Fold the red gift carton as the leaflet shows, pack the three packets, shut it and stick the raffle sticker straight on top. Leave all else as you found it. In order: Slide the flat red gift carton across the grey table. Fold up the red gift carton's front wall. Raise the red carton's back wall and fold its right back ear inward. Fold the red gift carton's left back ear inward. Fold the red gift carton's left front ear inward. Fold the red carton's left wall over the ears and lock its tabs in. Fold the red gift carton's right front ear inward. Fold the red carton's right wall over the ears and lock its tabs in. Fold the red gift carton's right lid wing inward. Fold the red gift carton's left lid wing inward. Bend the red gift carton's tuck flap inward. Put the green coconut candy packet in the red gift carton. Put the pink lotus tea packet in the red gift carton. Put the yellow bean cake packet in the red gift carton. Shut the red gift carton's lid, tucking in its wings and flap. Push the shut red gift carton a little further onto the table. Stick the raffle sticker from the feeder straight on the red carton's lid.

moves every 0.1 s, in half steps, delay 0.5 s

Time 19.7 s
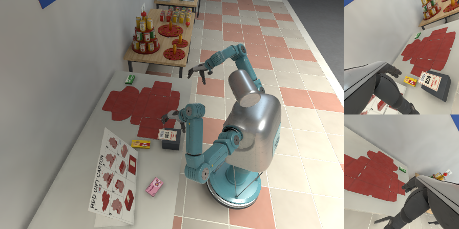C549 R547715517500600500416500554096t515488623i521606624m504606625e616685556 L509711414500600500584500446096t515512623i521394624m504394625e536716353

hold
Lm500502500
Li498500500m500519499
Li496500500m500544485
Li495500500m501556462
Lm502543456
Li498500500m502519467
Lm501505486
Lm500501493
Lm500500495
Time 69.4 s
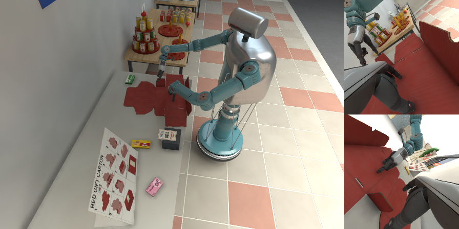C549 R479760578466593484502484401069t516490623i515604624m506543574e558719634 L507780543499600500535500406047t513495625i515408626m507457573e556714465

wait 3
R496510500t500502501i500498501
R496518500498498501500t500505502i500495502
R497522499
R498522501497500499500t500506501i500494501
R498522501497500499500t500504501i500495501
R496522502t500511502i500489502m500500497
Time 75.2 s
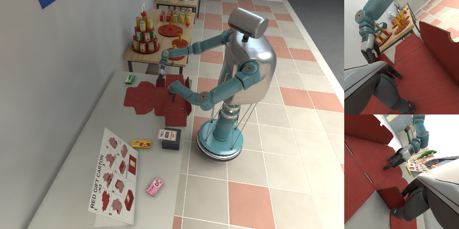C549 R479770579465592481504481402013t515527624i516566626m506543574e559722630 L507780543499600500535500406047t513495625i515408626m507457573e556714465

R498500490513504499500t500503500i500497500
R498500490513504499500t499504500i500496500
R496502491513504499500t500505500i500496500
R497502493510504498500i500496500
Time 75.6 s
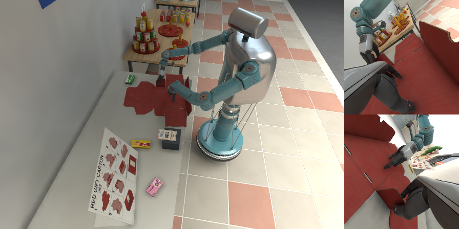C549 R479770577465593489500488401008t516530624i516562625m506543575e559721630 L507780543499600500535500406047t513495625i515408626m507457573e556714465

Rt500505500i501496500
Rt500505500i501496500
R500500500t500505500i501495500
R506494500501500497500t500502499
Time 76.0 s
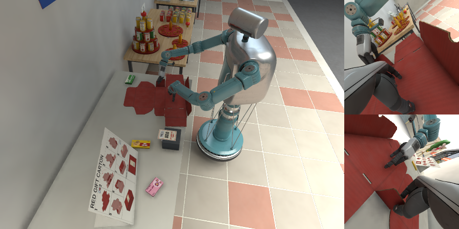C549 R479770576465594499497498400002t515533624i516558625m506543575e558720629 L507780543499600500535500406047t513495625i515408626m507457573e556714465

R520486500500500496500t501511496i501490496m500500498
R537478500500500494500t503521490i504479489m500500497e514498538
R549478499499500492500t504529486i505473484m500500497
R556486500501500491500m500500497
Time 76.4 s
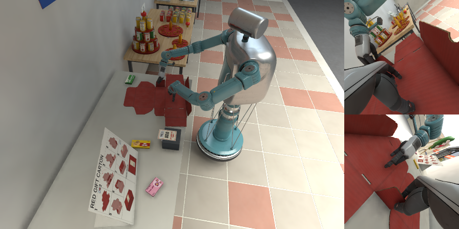C549 R480770576466594501496500400000t515538625i517554626m506543575e557720629 L507780543499600500535500406047t513495625i515408626m507457573e556714465

R562496498500498489500i506472484m500500497
R565506499500498489500m500500497
R556514494503506486500m500500497
R542520487506520484500
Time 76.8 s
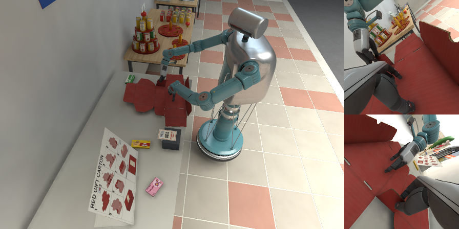C549 R486766576469595501496500400000t514541623i517552625m506544572e560720636 L507780543499600500535500406047t513495625i515409626m507457573e556714465

R526522478508530484500t506527487m500500497 L508540488
R515522479506534484500
R507522480504536483500m500500497
R503522481503538486500
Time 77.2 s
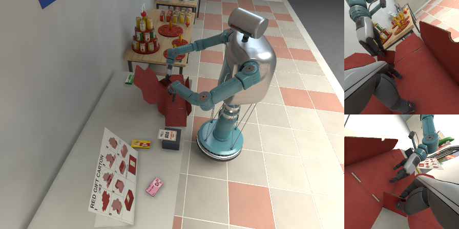C549 R499765576475597503492501400000t513541623i517552625m506544568e565722642 L507780543499600500535500406047t513495625i515409626m507457573e556714465

R501522482499540487500t507527487m500501497
R499524483494538492500
R498524486492536492500
R497524488493530494500
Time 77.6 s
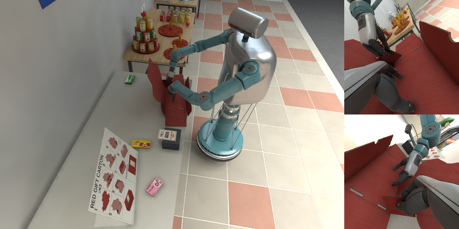C549 R502767572484598511471506404000t513541623i517552625m506544566e565723640 L507780543499600500535500406047t513495625i515409626m507457573e556714465

R499522492495520493500
R498518496497510497500
hold
hold
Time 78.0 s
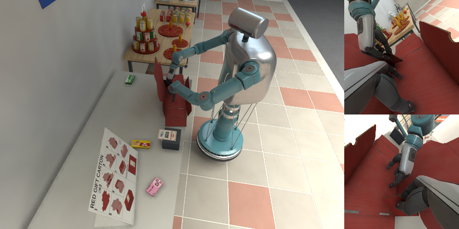C549 R502769569493599510445505417000t514541623i517552625m506545563e565726637 L507780543499600500535500406047t513495625i515408626m507457573e556714465

R503520501
R505522502 L508536488
R507522501 L506518484501496497500
R505520502 L503496477501492497500
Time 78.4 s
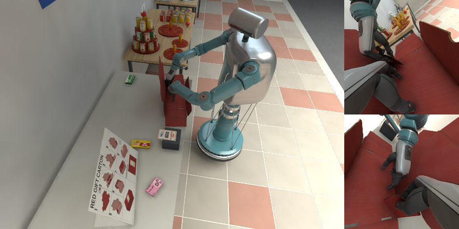C549 R502769568494599508439503421000t515541623i517552625m506545563e566728636 L507780543499600500535500406047t513495625i515408626m507457573e556714465

L503474466506484498500i500501500e511484454
L504452462513476499500t501500499i500505499m500500501e516476439
L507446454514470498500t500497498e527480430
L508448447516466496500t500496496i500505495e535486429
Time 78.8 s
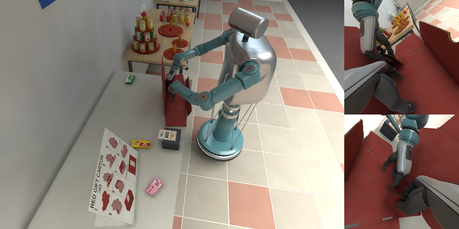C549 R503770568494599508439503421000t515541623i517552625m506545563e567729636 L507780542500600499536499407049t514495625i515405625m507457573e556714465

L509452442517464495500t500495494i500504495e541486431
L507454443517464495500t500494501i500506501m500500499e545486436
L506460446516464496500t500501501i500500498m499500500
L506468446514464498500t500499496i500503492
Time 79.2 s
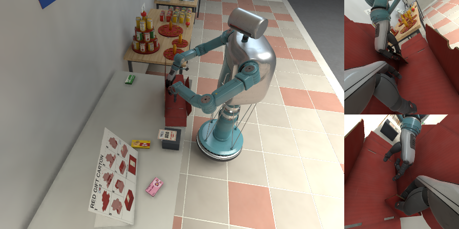C549 R503771568494599508439503421000t515540623i517552625m506545563e568729637 L508772535501600506550505413048t515497624i515410625m506457574e559710453

L504482446513464501500t500498491i500501492m500500501
L502494447513464501500t500497491i500502492
L499504451512462502500t500496492i500502495
L497510451510462504500t500497500i501504499m500500499
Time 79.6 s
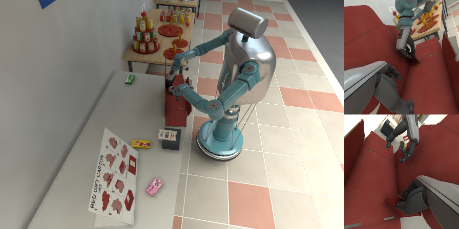C549 R503770568494599508439503421000t515540623i517552625m506545563e568729637 L510762523501598518571512430041t515491622i515416623m506457574e568707440

L497512451509462505500t499499498i500502497m500499500
L497512451509462505500t500497499i500503499m500500499
L497514451509462505500t500492497i500507498m500500498
L497514451509462505500t501497495i501502497m500500501
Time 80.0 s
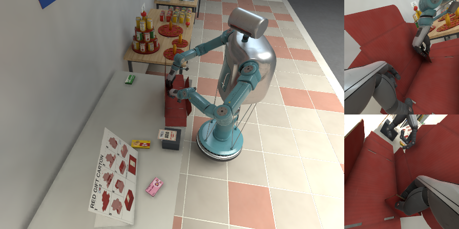C549 R503771568494599508439503421000t515540623i517552625m506545563e568729637 L510759511492596527588519456035t516488612i515419611m506457575e579709431

L497514451509462507500t500499500i500501499m499500500
L494516455509462507500t500496499i501506497m500500498
L478524464509468505500t500500498i500499499m500500501
L456532477509478505500t501500497m500500501
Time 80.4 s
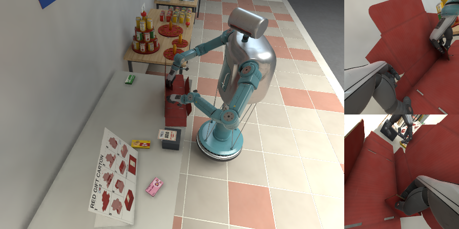C549 R503771568494599508439503421000t515540623i517552625m506545563e568729637 L510761502482594529595524479030t515484611i516423610m506456573e588713428

L438542496507486506500m500500502e478536535
L434546512507494506500e466538544
L456532534
L486516545
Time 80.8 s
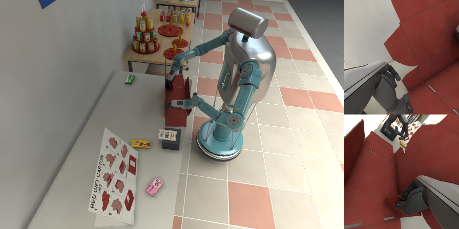C549 R504771568494599508439503421000t515540623i517552625m506545563e568729637 L506765493470591530595529508024t516481608i516427607m506457573e595718428

R499514503 L532502541495500498500
L566498529492502492500
L577496533489504489500
L569494551488504488500i500501500e500506504
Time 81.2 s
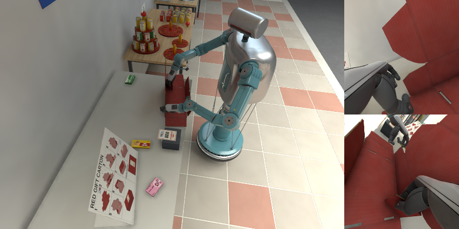C549 R503771568494599508439503421000t515540623i517552625m506545563e568729637 L496772495466588532594532513027t516482607i516424607m506456574e590725436

L550498572487502495500e485524532
L525502585487500505500e479544559
L496504590485498515500i500502500e473552581
L473506585482496520500
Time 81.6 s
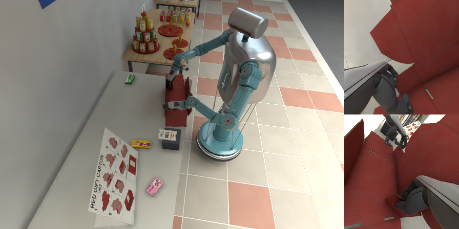C549 R504771568494599508439503421000t516540624i517552625m506545563e568729636 L506772502470591528595528511028t516482607i516423607m506456574e592728436

L454508571483498522500
L451504549486498519500
L493478509497500503500i500499500
L539448475508502488500
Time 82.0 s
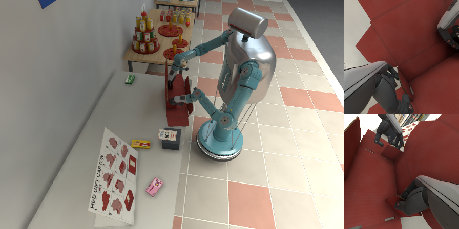C549 R503771568494599508439503421000t515540624i517552625m506545563e568729636 L512772519466592517594533508027t516482607i516424607m506456574e589735447

R501512502501500497500 L557432455512506482500e511464426
L549434456508510482500i500499500e504454427
L539456464499518483500
L537480474492528486500
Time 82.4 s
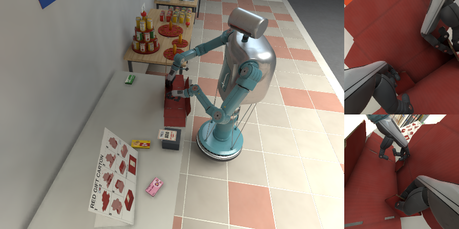C549 R503771568494599508439503421000t516540624i517552625m506545563e568729636 L506771527457590511590542507027t516482607i516425607m506456574e584740459

L535498479488534488500
L534506482486534488500
L534510484486534488500
L535508485486536488500
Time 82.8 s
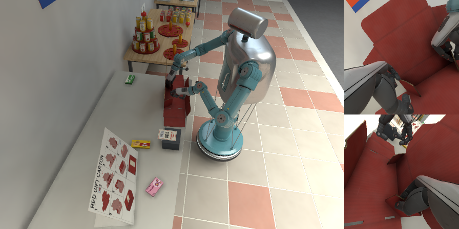C549 R503771568494599508439503421000t515540624i517552625m506545563e568729636 L518758518471594518595530499027t516482607i516424607m506456574e586732445

L534508484486536486500
L532510484486536486500
L533510486486536488500
L535510485486536488500
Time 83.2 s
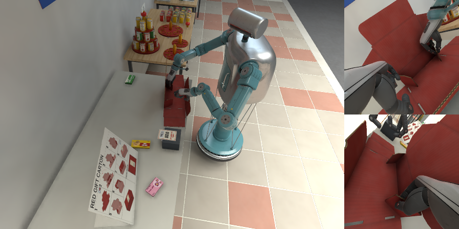C549 R503771568494599508439503421000t515540624i517552625m506545563e568729636 L525759514482597514594521473027t516482607i516424607m506456574e588723435

L535508485486536488500
L535508485486534488500
L533508486486534488500
L533510486486534488500
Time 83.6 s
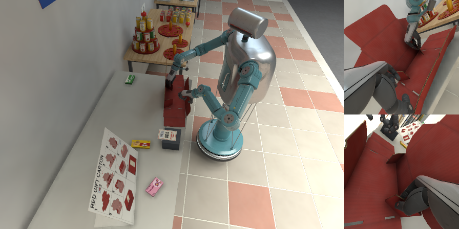C549 R503771568494599508439503421000t515540624i517552625m506545563e568729636 L532761511492599508586511451027t516482607i516424607m506456574e588715429

L527508487489530489500
L522506491492524490500
L511504495
L504502498497504499500
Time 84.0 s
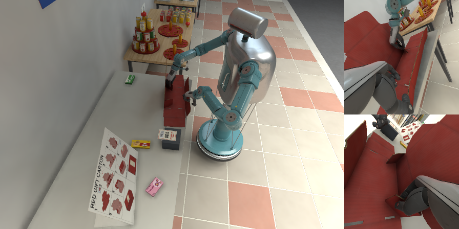C549 R503771568494599509439503421000t515540624i517552625m506545563e568729636 L541763507502600498569497428027t516482607i516424607m506456574e589710426

hold
hold
L483522496499502498500
L469542493499504498500
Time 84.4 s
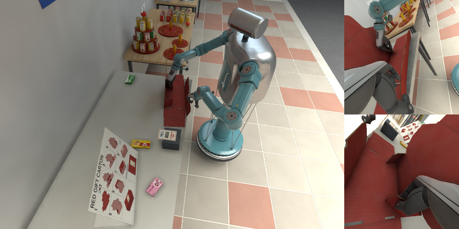C549 R503771568494599509439503421000t515540624i517552625m506545563e568729636 L545764506506600492558490419027t516482607i516424607m506456574e588707425

R499516503t504527487 L467552494500504500500e488512512
R498522501 L468562490i498495504
R497526499 L444552486497498497500i497490509
R496530500 L420538485497496497500i495485513
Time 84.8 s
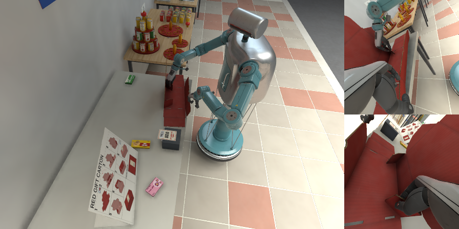C549 R503771568494599509439503421000t515540624i517552625m506545563e568729636 L543766506506599492557490418026t516482607i517427605m506456574e588708425

R493504499499500498500 L497506497499500498500t500498500i494483516
L539510501498502496500i494484515
R499506503502500499500t503528486i505474485 Li495486511
hold
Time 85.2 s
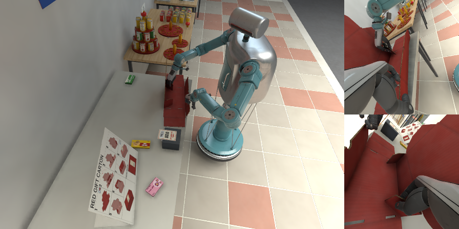C549 R504771568493599508439502421000t515540623i517552625m506545563e568729636 L535767508502600496555496417022t516482607i520436595m506456574e585709428

Li496487508
hold
hold
Li496486506
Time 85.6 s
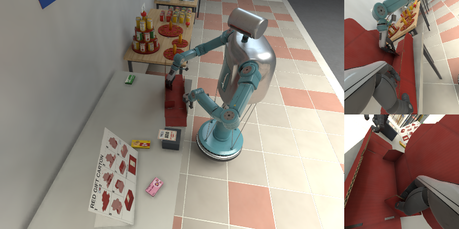C549 R503771568493599508439503421000t514540623i517551625m506545563e568729637 L536765507501600499555499417023t516480607i517428606m506456574e585708427

hold
L507522501t500502500i496483505
L508506503i496482505
L510494502493498494500
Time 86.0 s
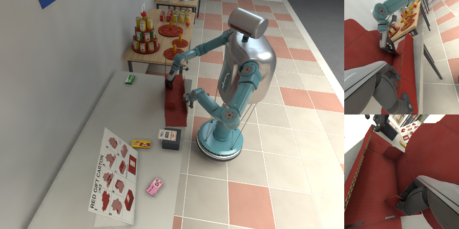C549 R503771568493599509439503421000t514540623i517552625m506545563e568729637 L536765507501600499556499417023t516480607i517428607m506456574e585708427

L512488502493490494500i497486503
Rt505528486 L516488498493480494500i498492501
L521496489491472493500i499499499
L524506486491468493500i500504498
L523506488491470493500i501509497
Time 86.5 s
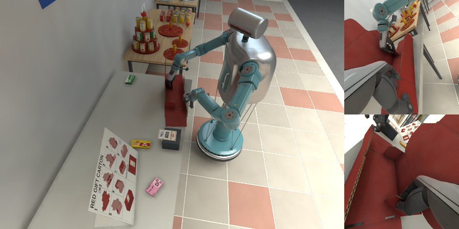C549 R503771568493599509439503421000t514540623i517552625m506545563e568729637 L536764507502600498556497417028t516482607i515421610m506456574e585708427

L518504492493478494500i502511497
L507502497497488497500i502509497
hold
Li500502499
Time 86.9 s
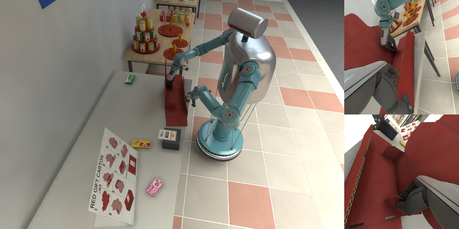C549 R503771568494599509439503421000t514540623i517552625m506545563e568729637 L540763506507600493568490427034t516482607i514411612m506456574e586708426

hold
L500504500
L494520502501502502500
R499508498 L488540503503502503500
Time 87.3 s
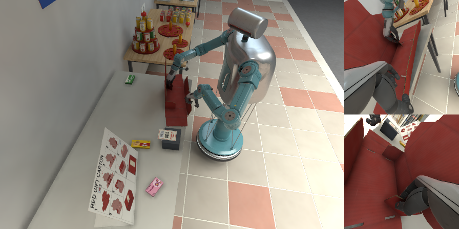C549 R503771568494599509439503421000t515540623i517552625m506545563e568729637 L543763504511599491577486437028t516482607i516422608m506456574e587709427

R499512498 L484552504503500503500
R500518500 L480550504504500505500
R500524500 L457528507504512505500e484504513
R501528502 L430502508504524505500
L418486521504528505500
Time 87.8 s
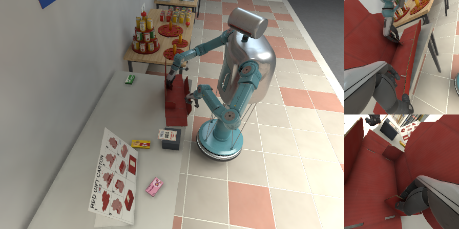C549 R503771568494599509439503421000t515540623i517551625m506545563e568729637 L543766504510599491576487437028t516482607i516423607m506456574e587711427

L425484538506526504500
L442486548504508505500
L459490547501486502500
L475494543499470498500
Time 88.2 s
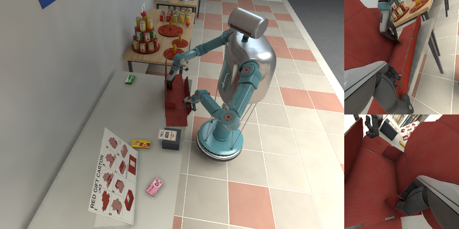C549 R502771568493599508439502421000t515540623i517551624m506545563e568729636 L534773506506600494571491430028t517483607i516423607m506456574e584712430

L486496540497464497500
L496500538495462493500t499499499
L504502535495460493500
L511506532494460492500
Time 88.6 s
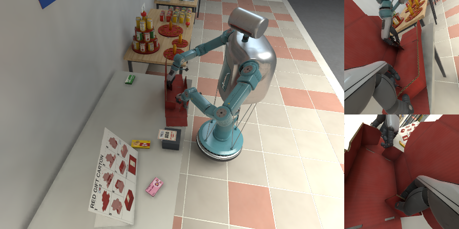C549 R502771568493599508439502421000t515540623i517551624m506545563e568729636 L522770514504600496567494426028t516483607i516423607m506456574e575714438

L517508530494462492500
L520510526496466491500e487518536
L521512519497470493500t501501500
L521512515497474493500t502501500
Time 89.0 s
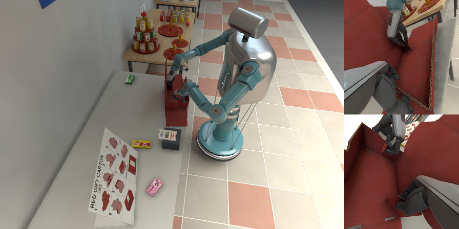C549 R502771568493599508439502421000t515540623i517551624m506545563e568729636 L521770522509599495584490447027t515482606i516423607m506456574e570719447

L519508509498476494500
R502520504 L494476490501484502500t502501500
R500514504 L466442464502490510500
R499506503 L462428444501486513500
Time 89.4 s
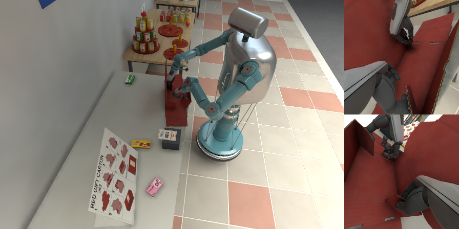C549 R502771568493599508439502421000t515540623i517551624m506545563e568729636 L525771527515599495593484467027t515482606i516423607m506456574e568723454

R496500502 L475432439500480511500
R496500502 L488456434502472504500
L494482429501464497500t499500500e517482463
L500500426500462494500
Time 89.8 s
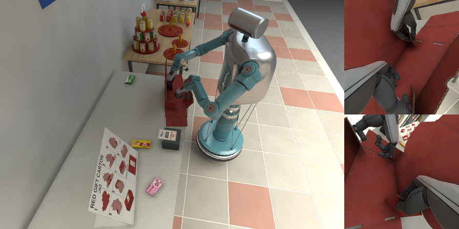C549 R503771568493599508439502421000t515540623i517551624m506545563e568729636 L526768527517599497597483481028t516482606i516423607m506456574e567723454

L501502428500460494500
L501506428500460494500
L502510428500460496500
L503518425500462496500
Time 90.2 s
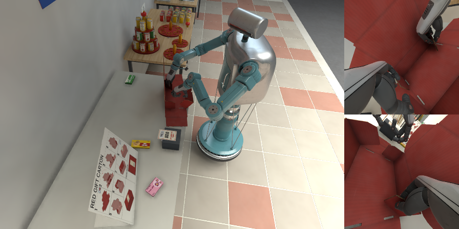C549 R502770568494599509439503421000t515540623i517551624m506545563e567728636 L521757514511599500599489497028t517483606i516423607m506456574e570718445

L505528424499462498500
L506540422499460498500
L506546422499460498500e538496471
L506546426500464500500e533494475
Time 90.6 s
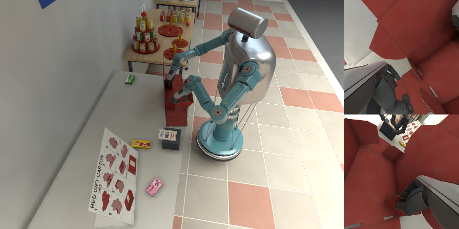C549 R502770568494599509439503421000t515540623i517551624m506545563e567728636 L521757499515599504596484525028t516483606i516423607m506456574e575717439

L507542434500468500500
L505528459500478500500
hold
L500502500
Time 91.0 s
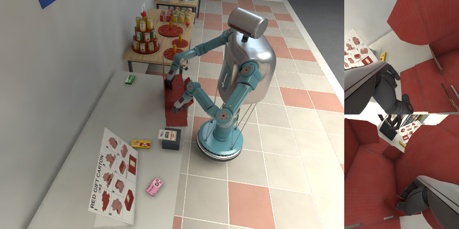C549 R502770568494599509439503421000t515540623i517551624m506545563e567728636 L522764483515598509584482551028t516483606i516423607m506456574e583716433

hold
hold
L500522500
L500544500
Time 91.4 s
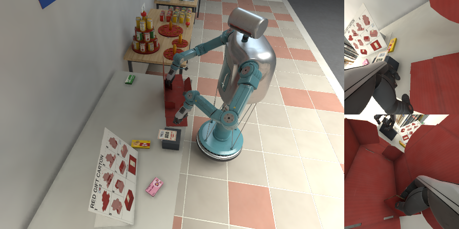C549 R502770568494599509439503421000t515540623i517551624m506545563e567728636 L523771472513598512573482566028t516483606i516423607m506456574e587716430

R502506499 L499554498
L499552498
L500542500
L502532506
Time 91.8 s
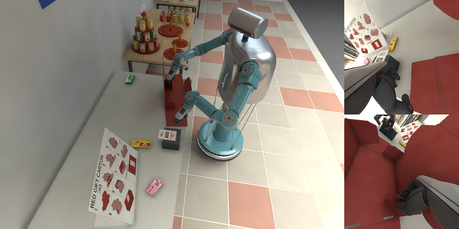C549 R502770568494599509439503421000t515540623i517551624m506545563e567728636 L524774472513598512573482566028t516483606i516423607m506456574e587717431

L499516509
R500506500 L499506513
L499504518i500500501
L499504518
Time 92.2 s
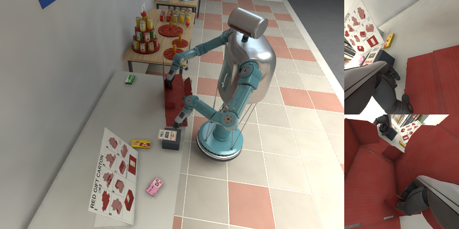C549 R502770568494599509439503421000t515540623i517551624m506545563e567728636 L524782472513598512573482566028t516483606i516423607m506456574e588720433

L500502511
L500498511
L499490509i500501501
L499480509
